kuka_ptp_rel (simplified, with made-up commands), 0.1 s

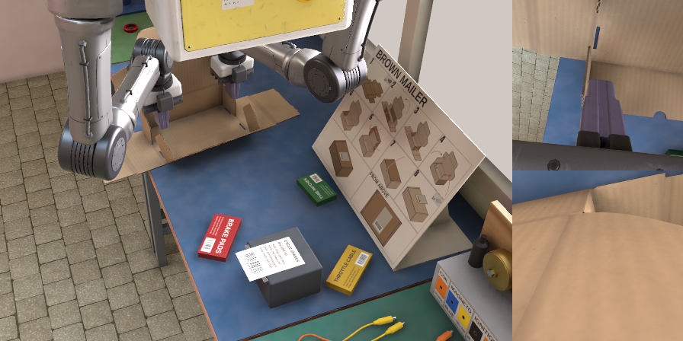R joints 5 1 -22 83 2 -83 13, 419 -104 939, 8 1 -100, 16 -99 0, 0. L joints -5 10 -32 104 6 -95 43, 309 103 976, 0 0 -100, 15 -99 0, 0. Torso joints 667. Base. Camera -941 334 1916, 71 -26 -66, -35 -94 0

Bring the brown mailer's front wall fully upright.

L: PTP_REL {A1 -0.27, A2 0.20, A3 0.06, A4 -0.53, A5 0.03, A6 0.86, A7 -0.08}
